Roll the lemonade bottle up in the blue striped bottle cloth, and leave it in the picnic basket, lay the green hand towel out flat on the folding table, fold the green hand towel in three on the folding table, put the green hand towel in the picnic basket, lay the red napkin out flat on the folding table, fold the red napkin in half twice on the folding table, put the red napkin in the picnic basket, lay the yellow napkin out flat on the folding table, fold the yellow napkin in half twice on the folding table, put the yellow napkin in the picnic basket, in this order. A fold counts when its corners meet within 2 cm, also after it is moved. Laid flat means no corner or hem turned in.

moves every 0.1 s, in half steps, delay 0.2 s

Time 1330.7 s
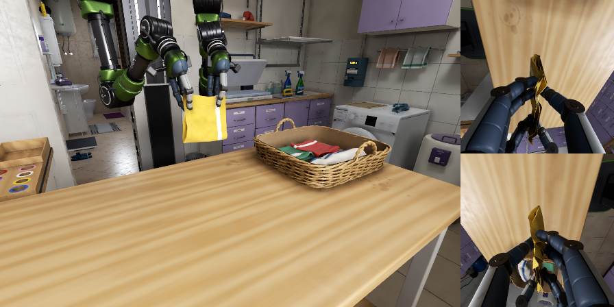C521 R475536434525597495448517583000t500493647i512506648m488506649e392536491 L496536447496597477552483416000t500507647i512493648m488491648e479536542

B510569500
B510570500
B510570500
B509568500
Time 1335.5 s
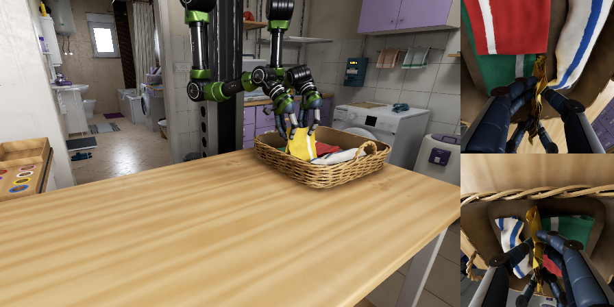C521 R558570464526596493448520583000t500493647i512506648m488506649e469537536 L580570477497597475551480417000t500507647i512493648m488491648e564537590

R486520523497500496500 L487520522
R486520523495500497500 L487520522496500499500
R486520523 L487520522495500497500
R487520520496500499500 L487520522495500497500
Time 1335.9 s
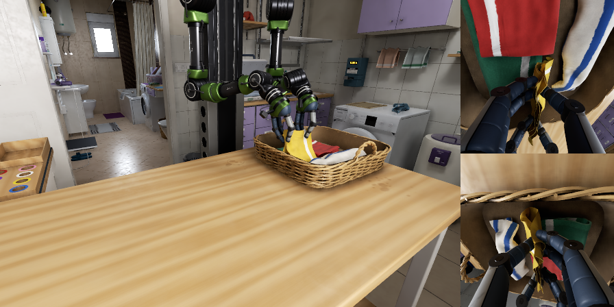C521 R556573467528596492449522583000t500493647i512506648m488506649e465537539 L578573480498596473551478417000t500507647i512493648m488491648e564537595

R487520520495500497500 L486520523495500497500
R485522521495500497500 L487520522495500497500
R485522521495500497500 L487520522495500497500
R485522521495500497500 L487520520495500497500
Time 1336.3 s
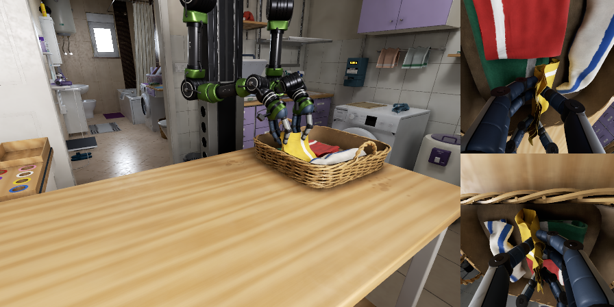C521 R554577470529595489449525582000t500493647i512506648m488506649e461536542 L576577483499596471551475417000t500507647i512493648m488491648e563537599

R487520520495500497500 L487520520495500497500
R487520520495500497500 L489520520495500497500
R489518518495500497500 L489518518493500497500
R487518518493500497500 L489518518
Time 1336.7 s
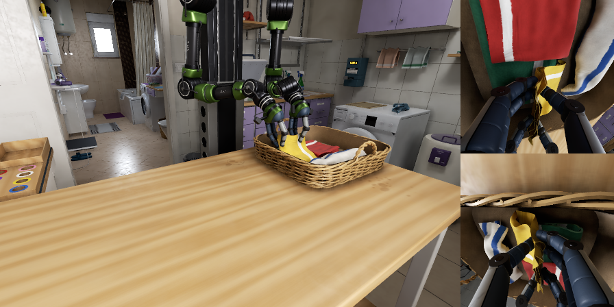C521 R552580473530594487449528582000t500493647i512506648m488506649e457535545 L574580486501595469550472418000t500507647i512493648m488491648e564536604

R489516518493500497500 L489518518493500497500
R489516518493500497500 L491518518495500497500
R490514516 L492516515495500497500
R492514513495500497500 L492512513495500497500
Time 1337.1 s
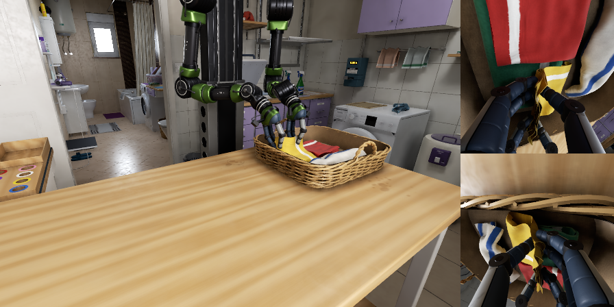C521 R551583476532593484450531581000t500493647i512506648m488506649e453535547 L572583489503594466550469419000t500507647i512493648m488491648e564536608

R492512512 L494512511
R491512510 L494510511496500499500
R495506507498500498500
hold
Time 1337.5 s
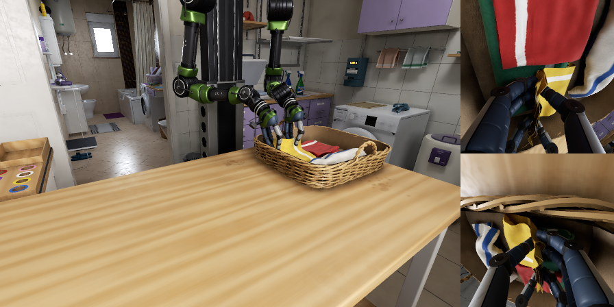C521 R550585477533593482450533580000t500493647i512506648m488506649e450534548 L571585490504593464549467420000t500507647i512493648m488491648e564535611

R498500502
hold
hold
R498500500502500502500t500518491i500487493 L500500502502500500500t500481490i500515493m500514493
R498500500505500503500t500507495i500497497m500495496 L500500502504500501500t500493495i500504496m500504496
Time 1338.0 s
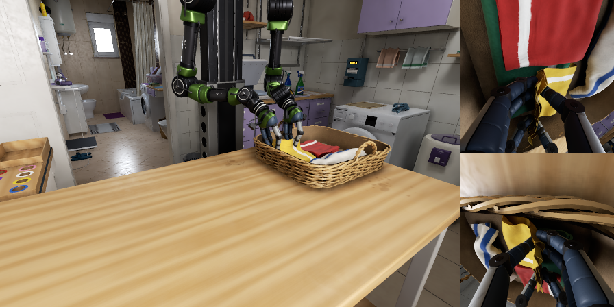C521 R549586478534592481450534580000t500493647i512506648m488506649e449534549 L571586491504593463549466420000t500507647i512493648m488491648e565535612

R498500502507500503500t500484500i500517500m500517499 L498500502507500503500t500516499i500484499m500485499
R499498504507502505500t500471500i500529500m500531499 L499498504507500505500t500531499i500470499m500473499
R497496507507500505500t500469500i500528500m500531499 L497496505507500505500t500532500i500470500m500473500
R497496507507500505500t500478499i500521499 L497496507507500505500m500480499
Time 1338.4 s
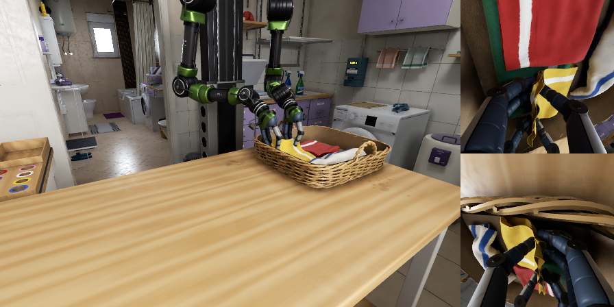C521 R549586478532593483450532581008t500487646i512513647m488512647e450534548 L571586491503594465550468419009t500513646i512487647m488485646e565535611

R495496507507500505500t500490499 L495496507507500505500m500491499
R495496507507500503500 L495498507507500505500m500496500
R495498507507500503500 L495498507507500505500
R497498507509500505500 L495498507507500505500
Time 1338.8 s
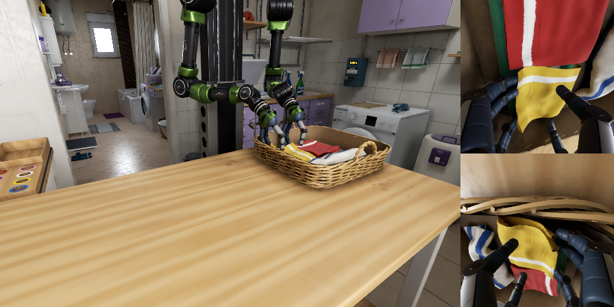C521 R549586479530595487449527582061t500460646i512538647m488538646e451534548 L570586492501595469551473418061t500540646i512461647m488462646e564535610

R497498507 L495498507509500505500
R497498507507500505500 L495498507
R495498507507500505500 L497498507507500503500
R497498507507500505500 L497498507507500505500
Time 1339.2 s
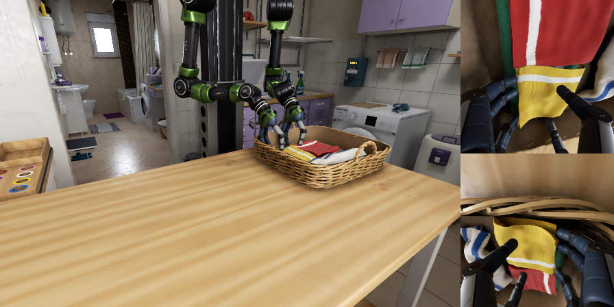C521 R548586480528596491449523583062t500460646i512539647m488539646e452534548 L570586493498596473551477417062t500540645i512461647m488461647e564535610

R497498507509500505500 L497498507507500505500
R497498507 L497498507509500505500
R495498507507500505500 L495498507507500505500
R495500507507500505500 L495498507507500503500
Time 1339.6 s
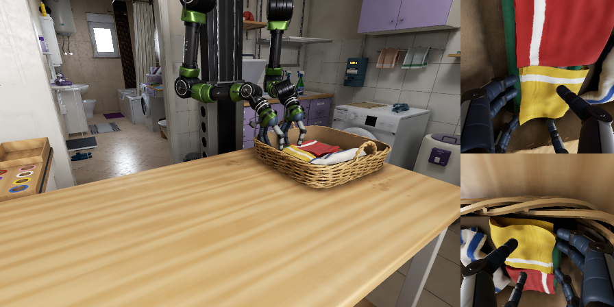C521 R548586481525597495448518584062t500460646i512539647m488539646e453535547 L569586494496597476552482416062t500540645i512461647m488461647e564536608

R495500507 L495500509505500503500
R495498509 L495498507
R495498509 L495498509
R494498511 L495498509
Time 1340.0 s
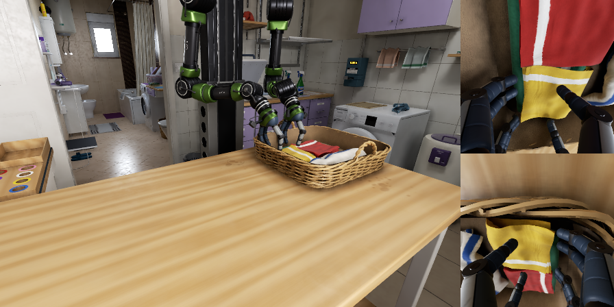C521 R547586481523597498448514584062t500460646i512538647m488539646e454535546 L569586495494598480552486416062t500540645i512461647m488461647e564536608

hold
R495498507i500503500
Ri500504500
L498498502
